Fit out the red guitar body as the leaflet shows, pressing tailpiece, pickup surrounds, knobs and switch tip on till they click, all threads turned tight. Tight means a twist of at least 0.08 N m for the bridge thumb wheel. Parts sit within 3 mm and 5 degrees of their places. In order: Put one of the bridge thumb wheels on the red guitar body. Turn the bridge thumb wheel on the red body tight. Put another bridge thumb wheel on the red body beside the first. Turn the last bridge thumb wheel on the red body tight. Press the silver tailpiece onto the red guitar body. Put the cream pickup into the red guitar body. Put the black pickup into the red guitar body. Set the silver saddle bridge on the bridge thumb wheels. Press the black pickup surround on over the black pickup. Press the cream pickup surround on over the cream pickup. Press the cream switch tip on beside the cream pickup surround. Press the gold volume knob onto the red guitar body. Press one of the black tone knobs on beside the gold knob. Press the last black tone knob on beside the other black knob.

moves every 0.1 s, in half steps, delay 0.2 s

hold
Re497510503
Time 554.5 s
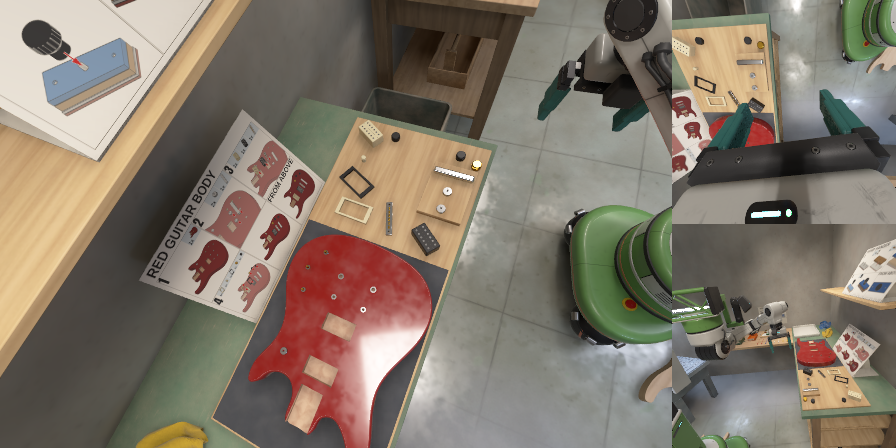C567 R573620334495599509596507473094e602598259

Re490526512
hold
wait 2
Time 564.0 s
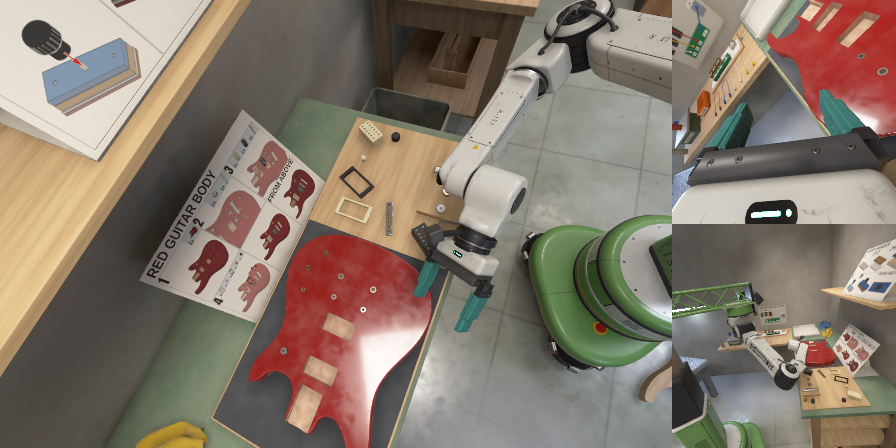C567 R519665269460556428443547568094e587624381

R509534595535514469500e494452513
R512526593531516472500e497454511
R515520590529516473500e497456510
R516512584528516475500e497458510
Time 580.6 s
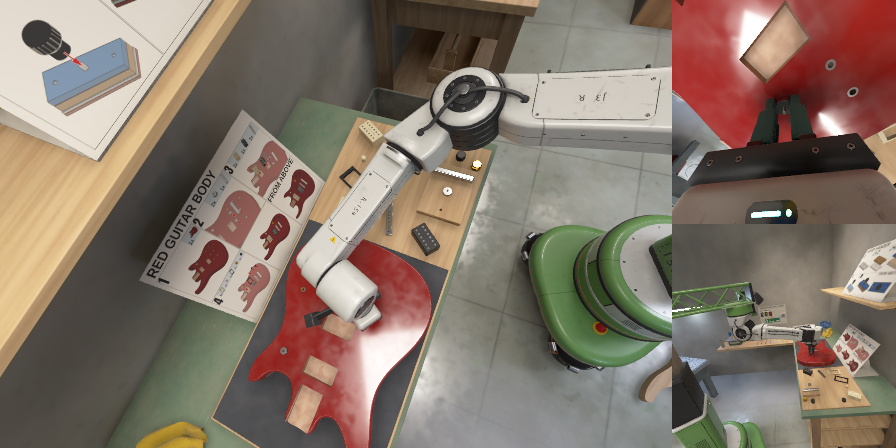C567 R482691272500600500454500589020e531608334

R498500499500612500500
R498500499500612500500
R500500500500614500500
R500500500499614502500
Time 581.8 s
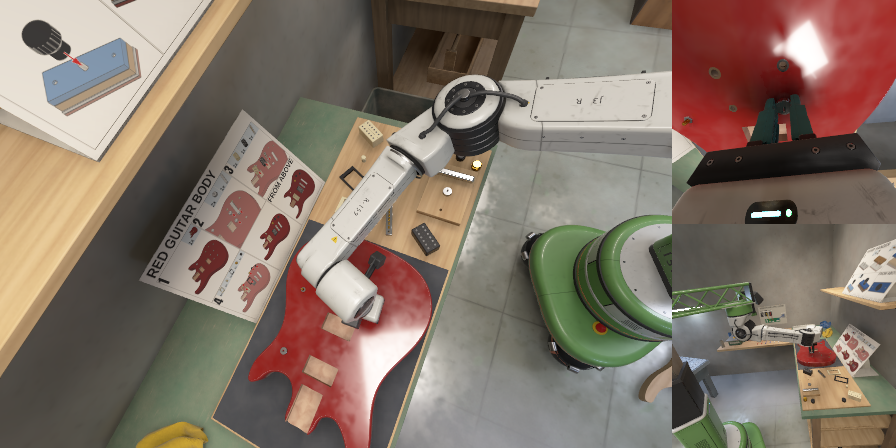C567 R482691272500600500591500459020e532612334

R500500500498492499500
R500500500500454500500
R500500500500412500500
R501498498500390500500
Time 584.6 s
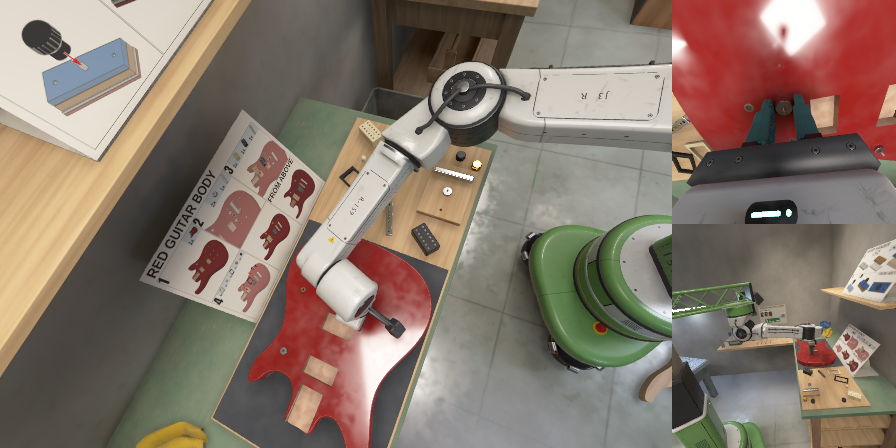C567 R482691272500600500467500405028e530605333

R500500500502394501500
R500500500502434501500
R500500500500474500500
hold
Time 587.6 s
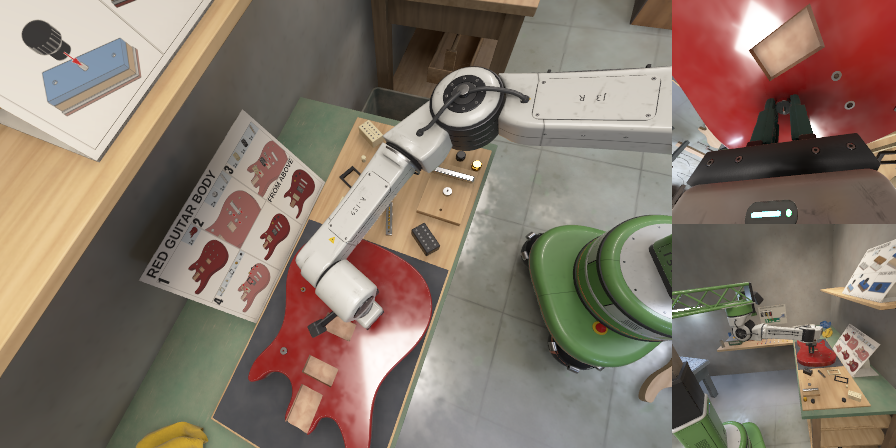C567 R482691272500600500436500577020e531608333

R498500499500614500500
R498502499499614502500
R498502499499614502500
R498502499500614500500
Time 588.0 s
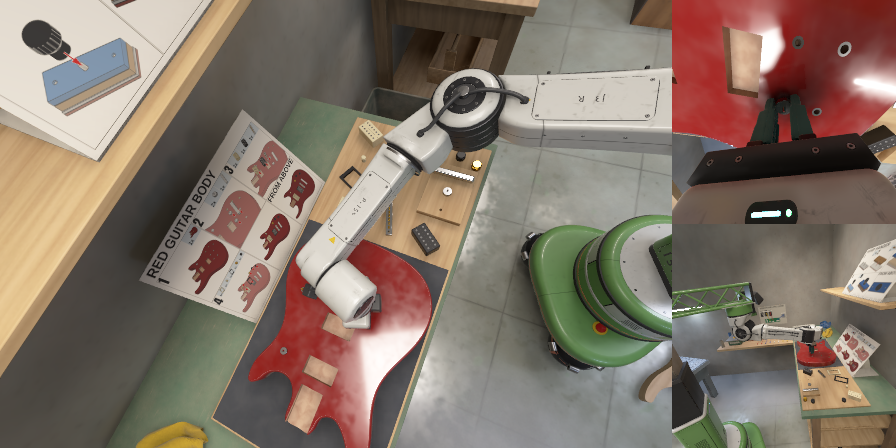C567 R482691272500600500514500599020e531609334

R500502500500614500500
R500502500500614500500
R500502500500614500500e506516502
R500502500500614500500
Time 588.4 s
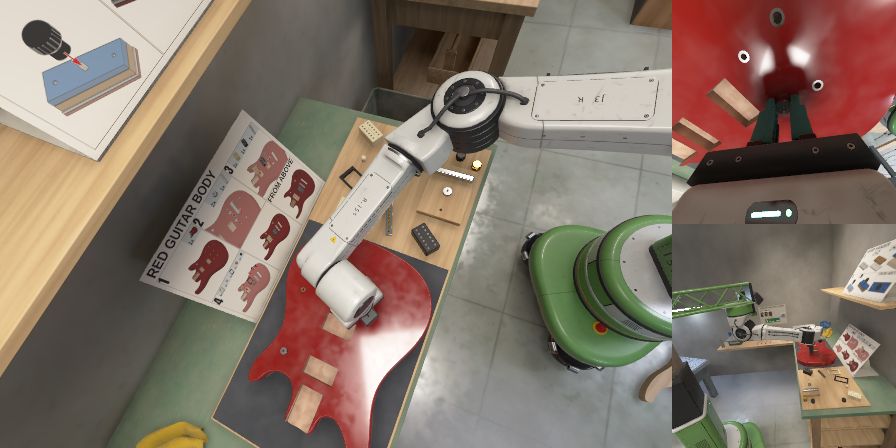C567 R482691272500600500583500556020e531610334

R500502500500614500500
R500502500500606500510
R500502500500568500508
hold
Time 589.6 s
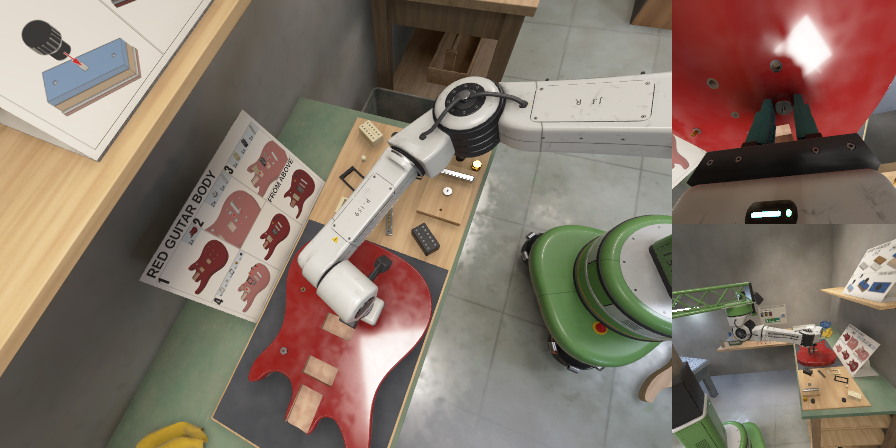C567 R482691272500600500592500460028e532613334

R500500500500386500500
R500498500500386500500
R500500500500386500500
R500500500500386500500
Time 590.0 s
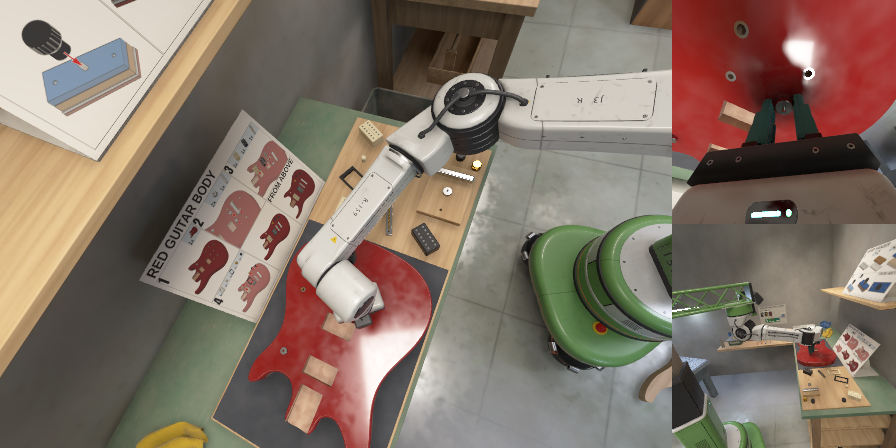C567 R482691272500600500592500540028e531611334

R500500500499386502500
R500498500499386502500
R502498501500386500500
R500498500500386500500
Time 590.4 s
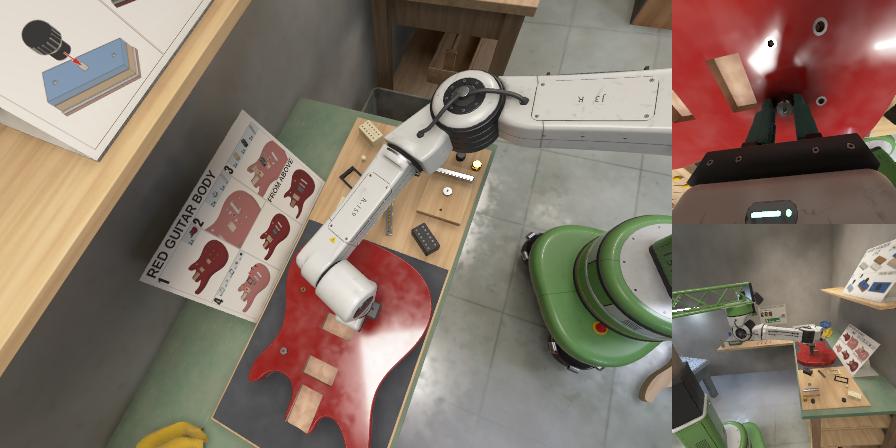C567 R481691272500600500532500595028e531609334

R500500500500386500500
R500500500500386500500
R500500500500386500500
R500498500500388500500
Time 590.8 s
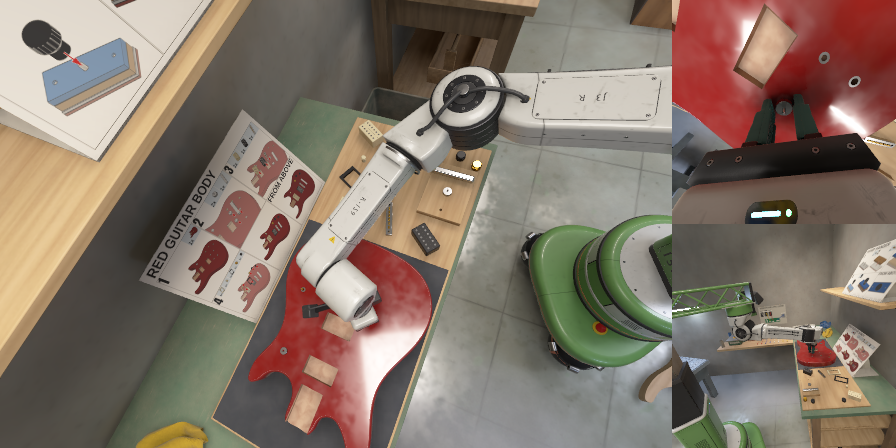C567 R482691272500600500451500587028e530607333

R502498501499388502500
R502500501499386502500
R499500502502386501500e499502498
R500500500502386501500
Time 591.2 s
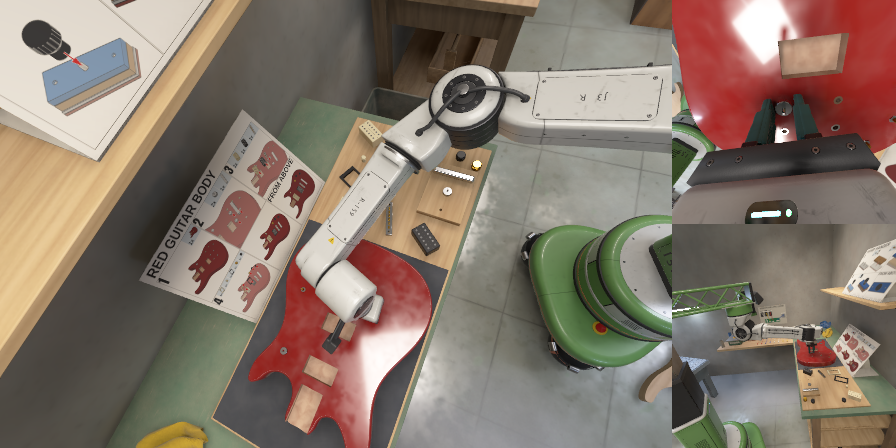C567 R482691272500600500403500523028e530606333

R500498500500386500500
R500498500500386500500
R500500500500386500500
R500500500500386500500
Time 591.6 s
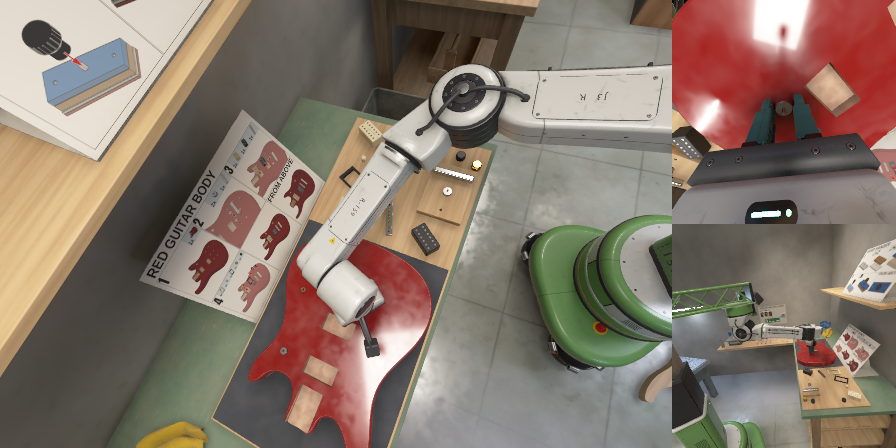C567 R482691272500600500418500443028e530606333

R500498500500386500500
R501498498500386500500
R502500501502386501500
R502500501502394501500
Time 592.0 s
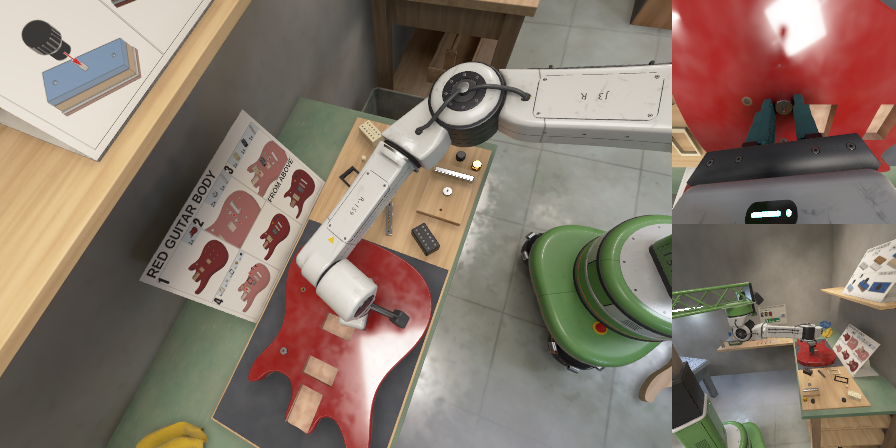C567 R481691272500600500488500401028e530605333

R500500500500434500500
R500500500500476500500
R499500502500496500500
R500498500500500500485
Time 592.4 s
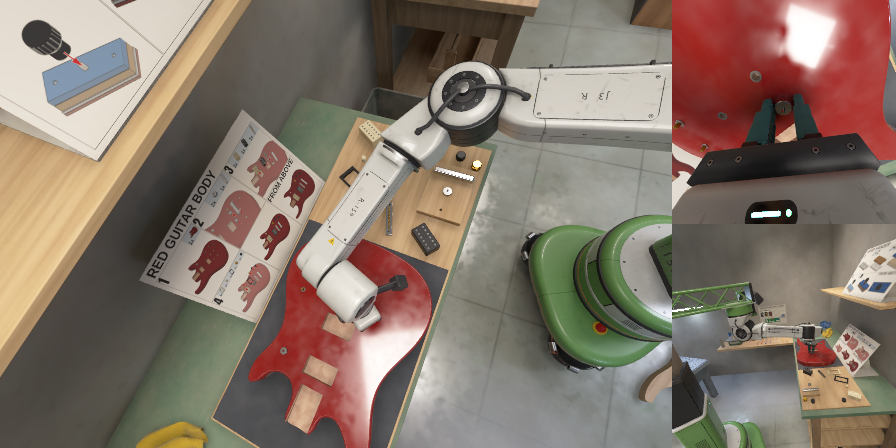C567 R482691272500600500554500416028e529604333

hold
hold
hold
hold
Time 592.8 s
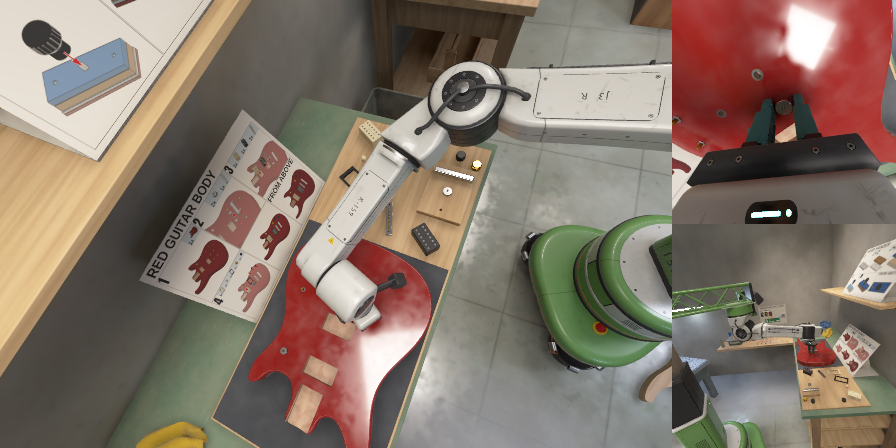C567 R482691272500600500556500417028e529604333

hold
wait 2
R502500501500546500504
R502500501500592500500
R502500501500612500500
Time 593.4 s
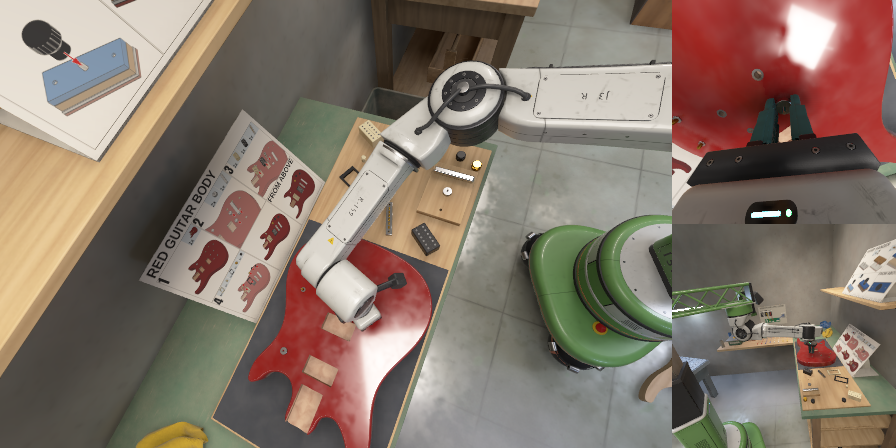C567 R481691272500600500556500417020e529604333

R502500501498614499500e500508500
R501500498498614499500
R501500498498614499500
R501500498498614499500
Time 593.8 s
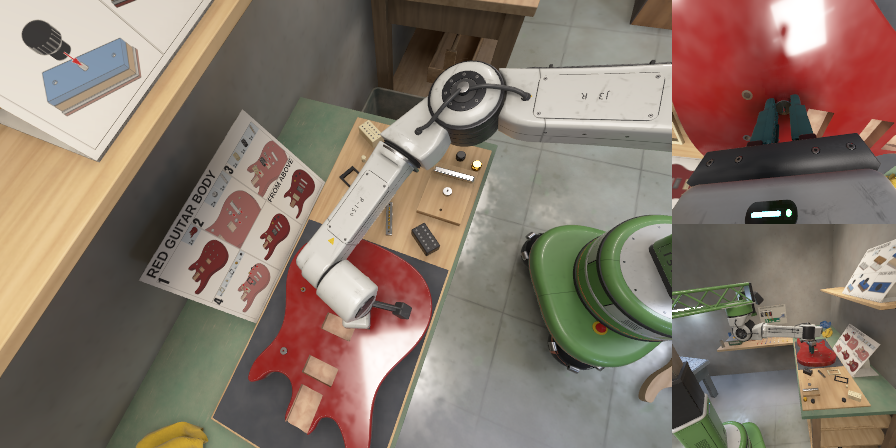C567 R481691272499600500485500401020e530604333

R501500498498614499500
R501498498498614499500e503510503
R501498498498614499500
R501498498500614500500
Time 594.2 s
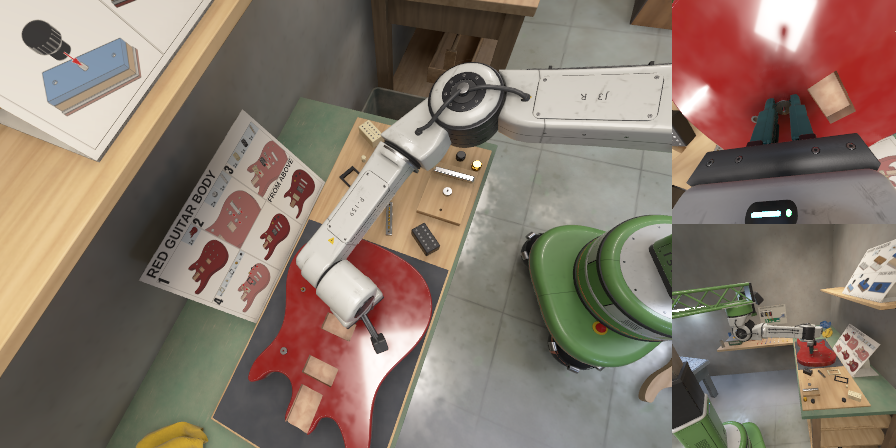C567 R482691272500600500417500445020e530605333

R501498498500612500500
R499498498499612502500
R499498498499614502500
R499498498498614501500
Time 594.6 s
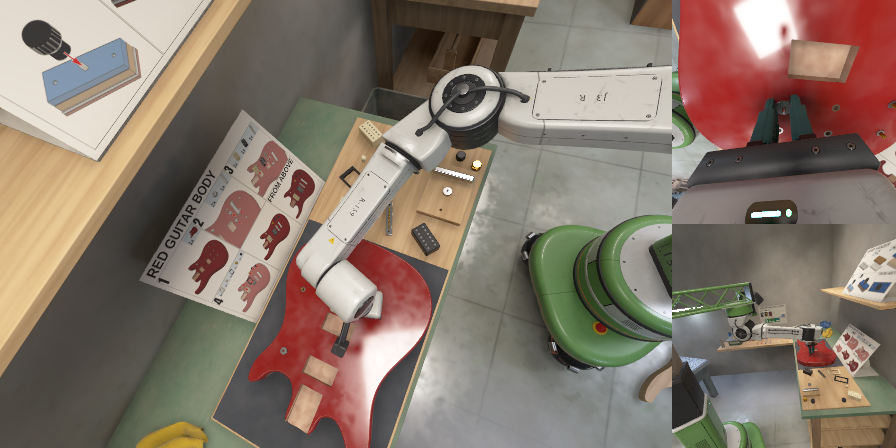C567 R482691272500600500403500524020e530606333

R499498498498614501500
R498498499500614500500
R498498499500614500500e504512501
R498498499500614500500
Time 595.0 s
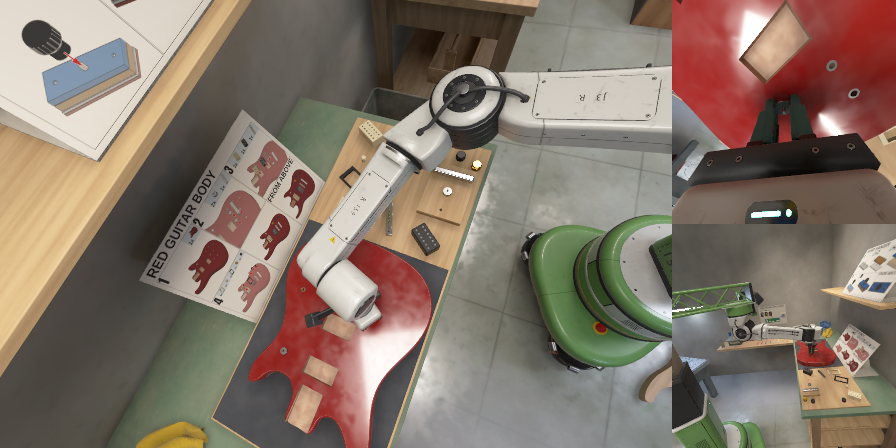C567 R482691272500600500453500588020e530607334

R498498499499614502500
R498498499499614502500
R498498499500614500500
R498498499500614500500
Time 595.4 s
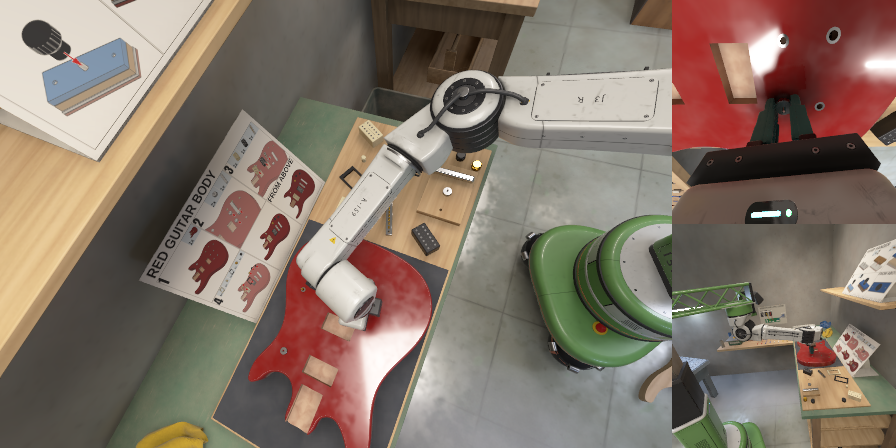C567 R482691272500600500534500594020e531609334

R498498499499614502500
R500498500499614502500
R500498500500614500500
R500498500498614499500
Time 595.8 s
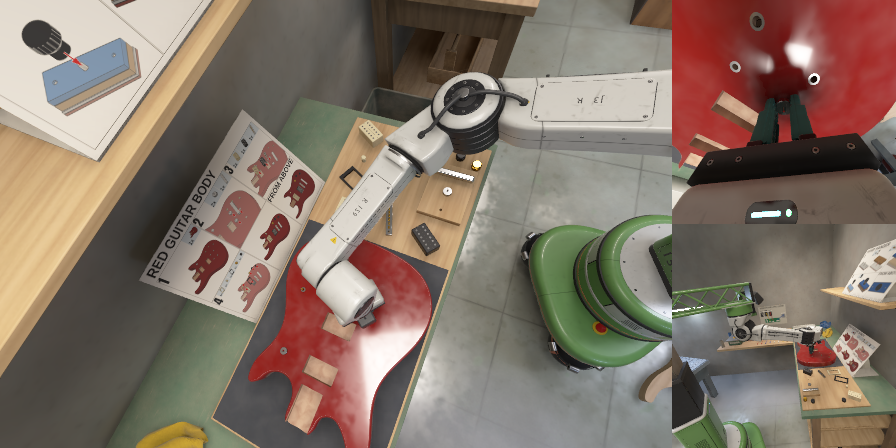C567 R482691272500600500592500538020e531611334

R500498500500606500510
R500498500500568500508
hold
hold
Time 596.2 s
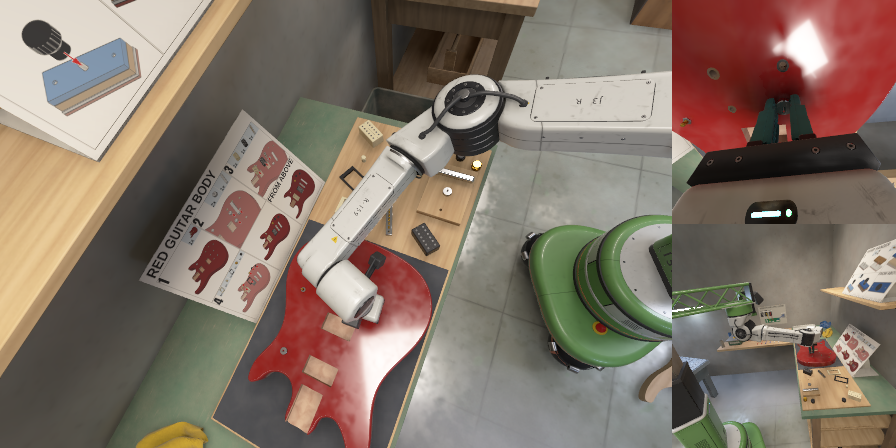C567 R482692272500600500591500459020e532612334

R500498500500500500500
hold
R500500500500492500500
R500500500500454500500
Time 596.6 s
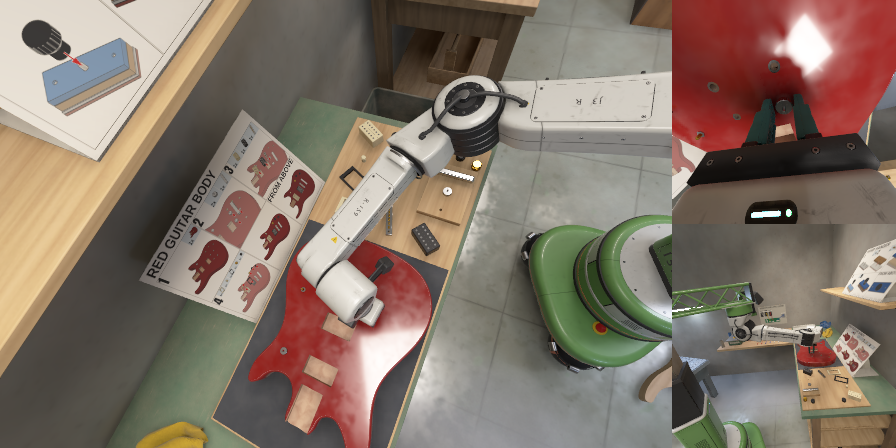C567 R482691272500600500586500449028e532612334

R502500501500412500500
R502498501500390500500
R500498500500386500500
R498498499500386500500
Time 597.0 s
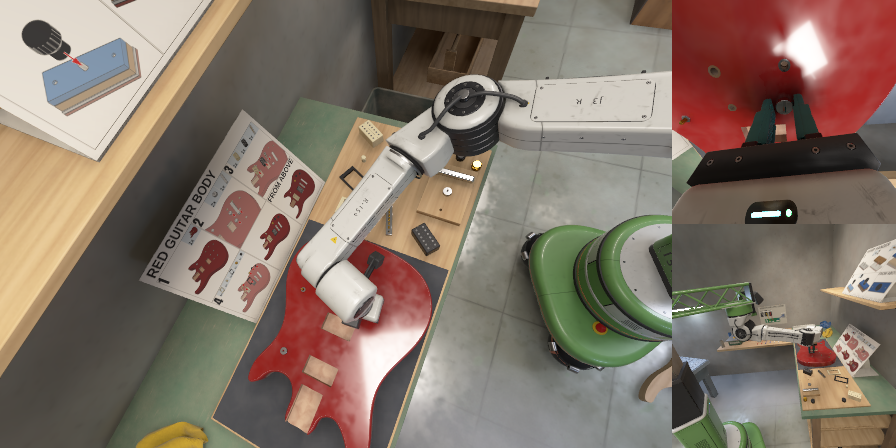C567 R482691272500600500598500479028e532612334

R500500500500386500500
R502500501500386500500
R500500500499386502500
R500498500499386502500
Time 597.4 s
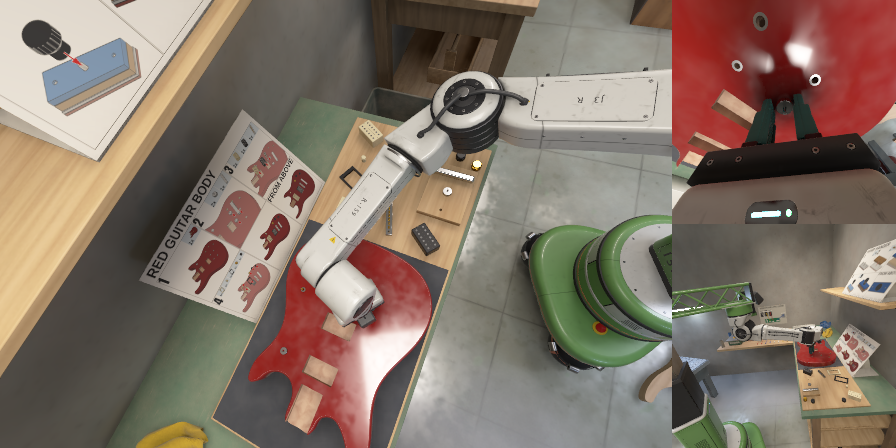C567 R482691272500600500581500558028e531609334

R500498500500386500500e500500500
R500498500500386500500
R501500498500388500500
R502500501500388500500
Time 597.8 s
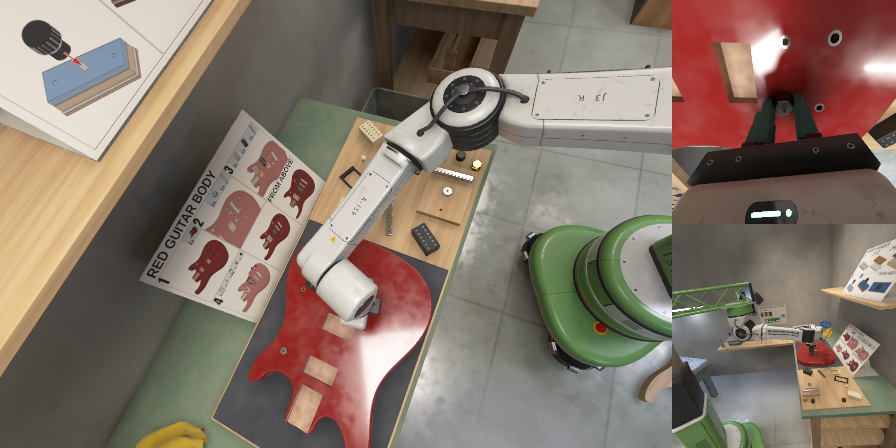C567 R481691272500600500511500599028e531608334

R500500500500386500500
R500498500500386500500
R500498500500386500500
R502500501499386502500
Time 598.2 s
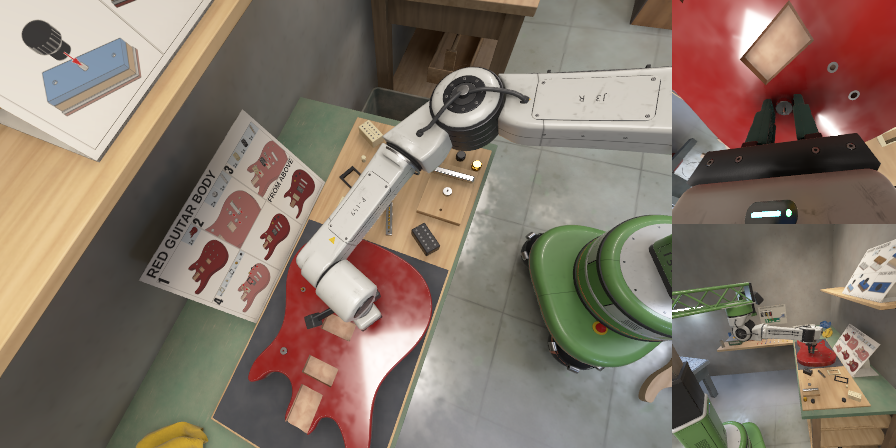C567 R482691272500600500434500575028e530607333

R500500500499386502500
R500498500500386500500
R500498500500386500500
R500500500500386500500
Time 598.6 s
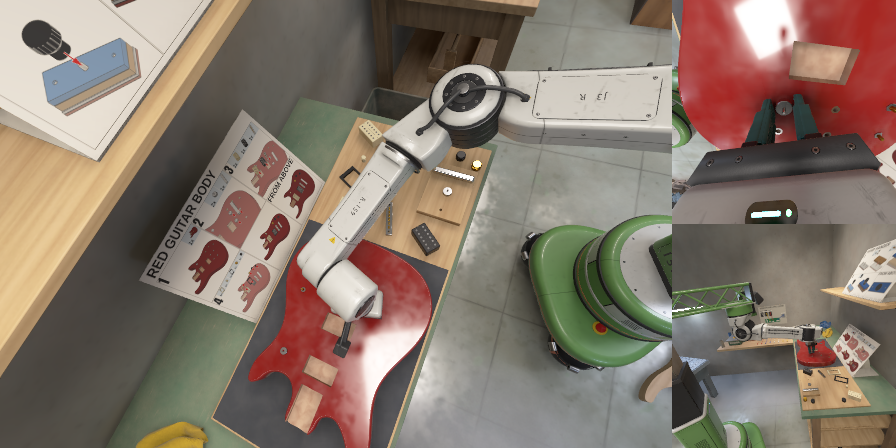C567 R482691272500600500400500501028e530606333

R500500500502386501500
R500500500502386501500
R502498501500386500500
R502498501500388500500
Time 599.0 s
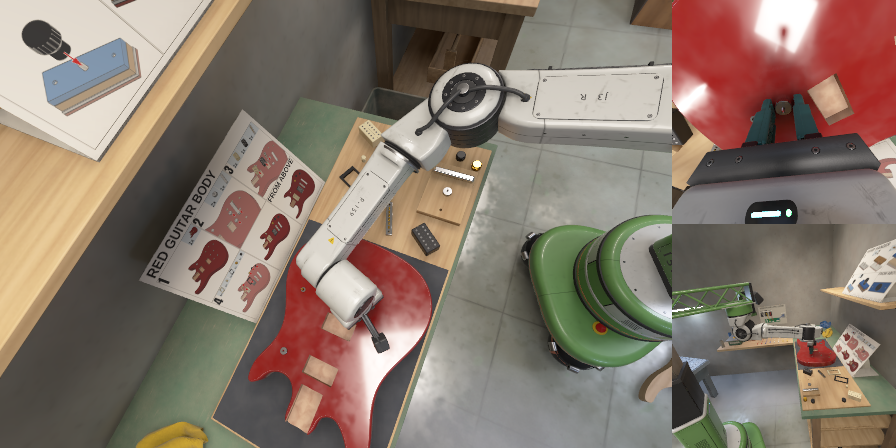C567 R482691272500600500432500427028e530605333

R500500500500388500500
R500500500500386500500
R500500500500392500500
R499498502500432500500
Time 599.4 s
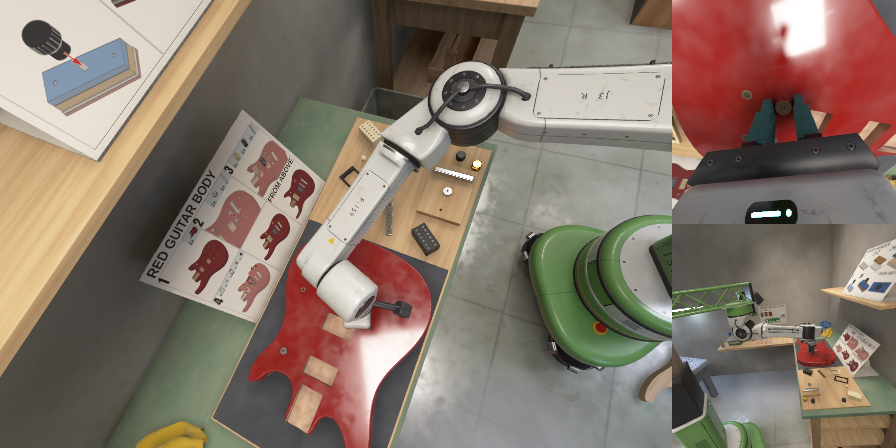C567 R482691272500600500508500400028e530604333

hold
R500498500500496500500
R500500500500500500486
hold
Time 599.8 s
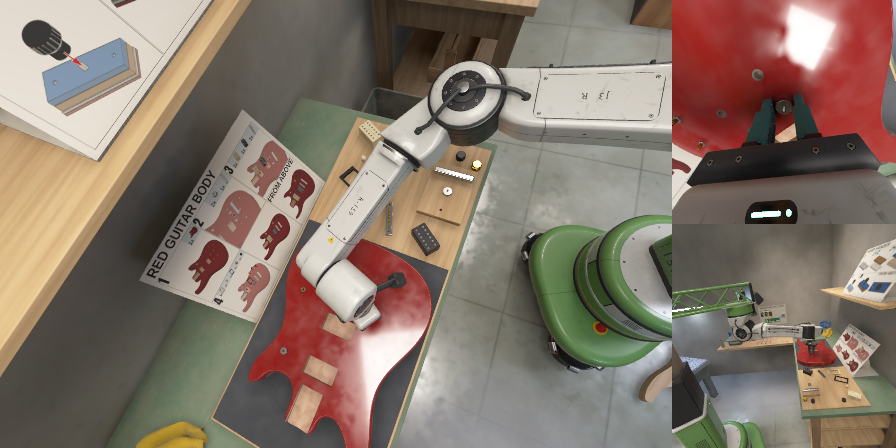C567 R481691272500600500556500417028e529604333

hold
hold
hold
R502498501
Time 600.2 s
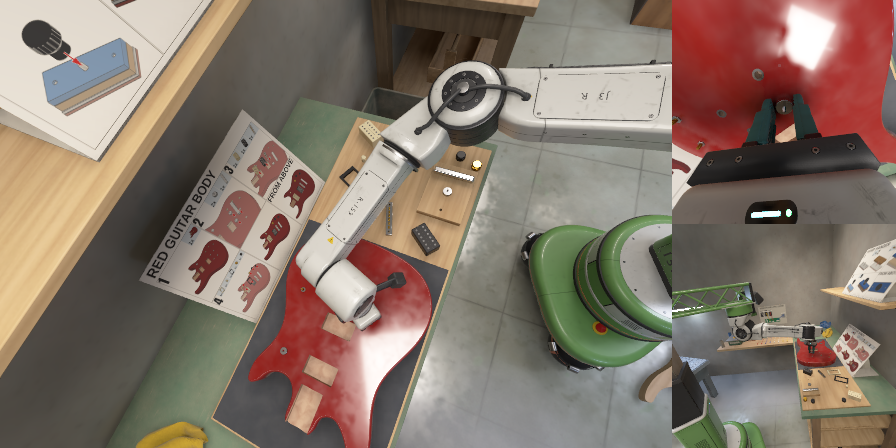C567 R481691272500600500556500417023e529604333

hold
hold
R500498500500542500500
R500498500500584500500e502508501
R500498500500604500500
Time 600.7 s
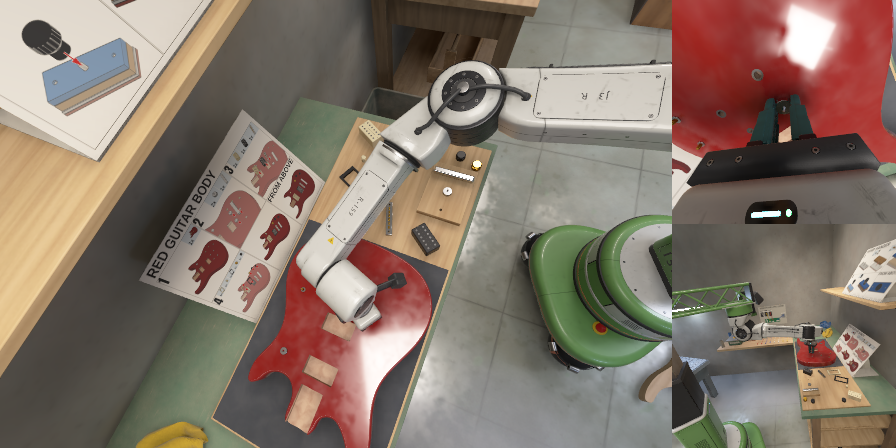C567 R482691272500600500556500417020e529604333

R502498501500604500500
R502498501500604500500
R501498498498604499500
R501498498498606499500
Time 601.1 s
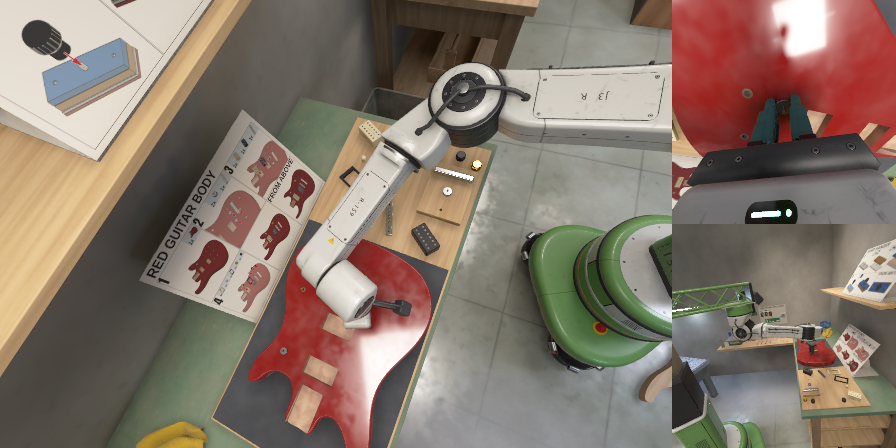C567 R481691272500600500491500400020e530605333

R501498498498606499500
R501498498500604500500
R501498498500604500500
R501498498499604502500
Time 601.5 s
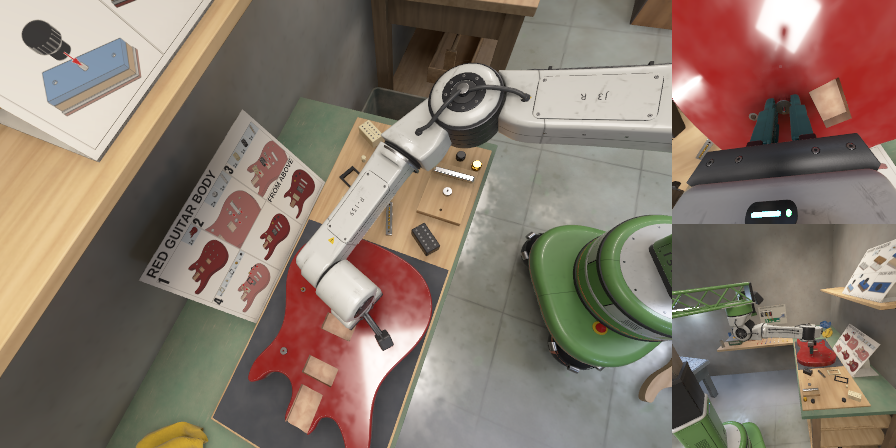C567 R482691272500600500424500435020e530605333

R501498498498604501500
R501498498498604499500
R501498498500606500500e502508501
R499498498500606500500
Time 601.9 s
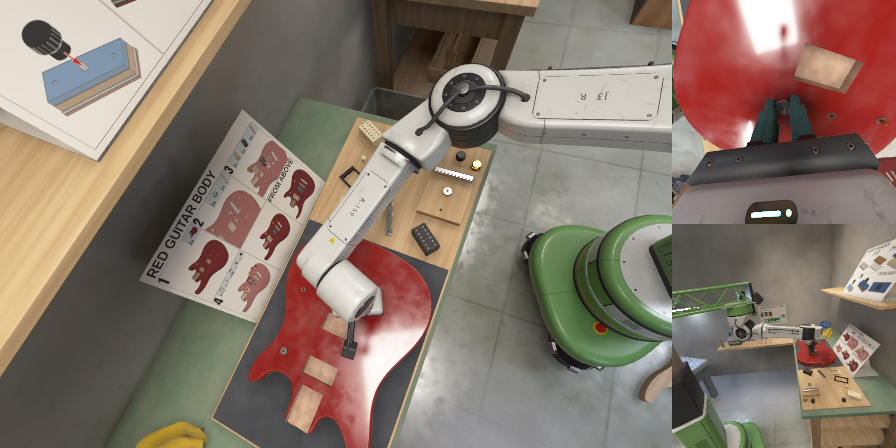C567 R482691272500600500400500505020e530606333

R499498498499604502500
R499498498499604502500
R499498498498604501500
R498498499498604501500
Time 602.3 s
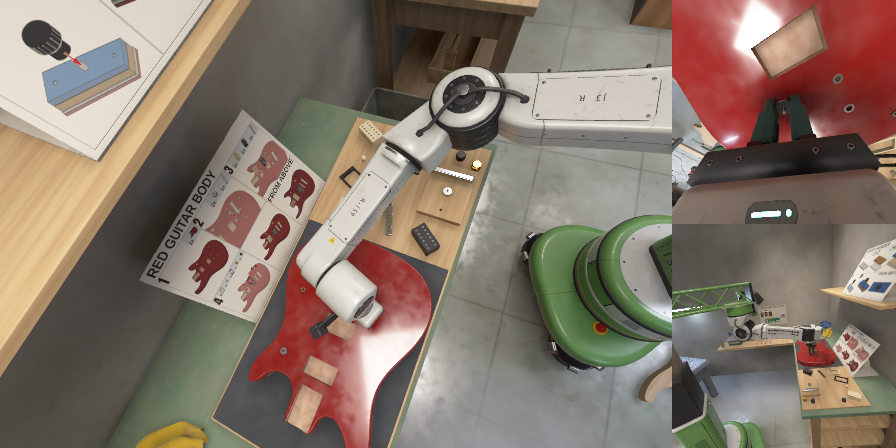C567 R482691272500600501432500573020e530607333

R498498499500604500500
R498498499500606500500
R498498499500606500500
R498498499500604500500e504512501
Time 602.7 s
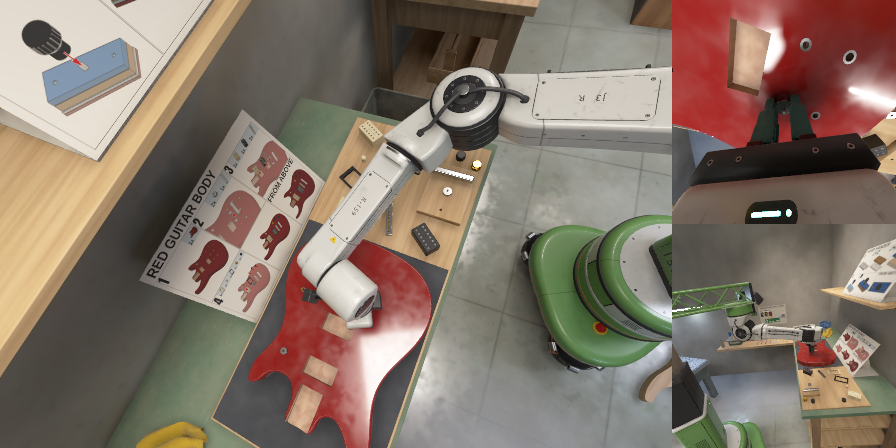C567 R482692272500600500502500600020e531608334

R498498499500602500500
R498498499499594502500
R498498499499580502500
R500498500500566500500
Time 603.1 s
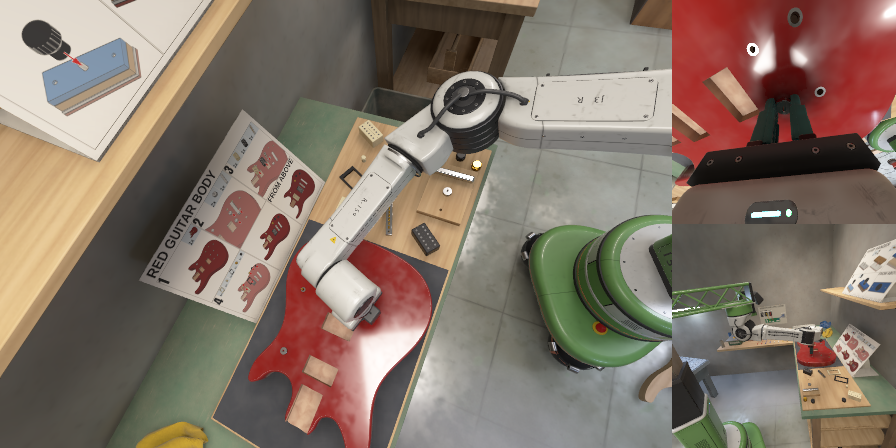C567 R482692272500600500570500571020e531610334

R500498500500552500500
R500498500500530500500
hold
hold
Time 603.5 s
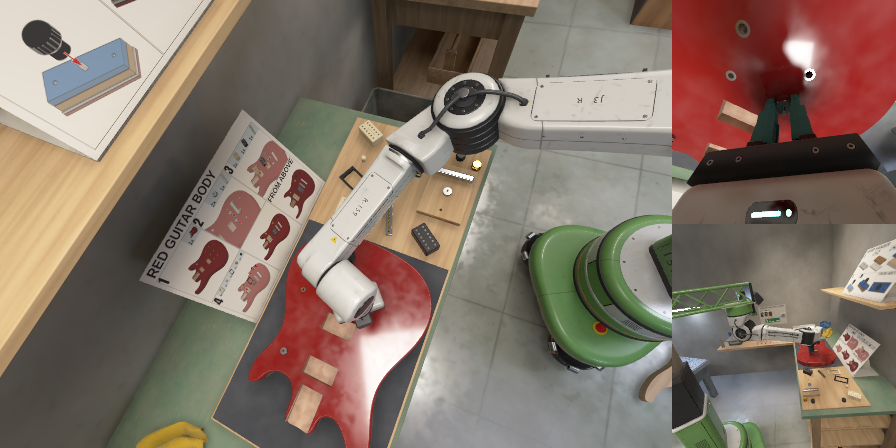C567 R482692272500600500596500529020e532611334

R500498500500500500511
hold
hold
hold
hold
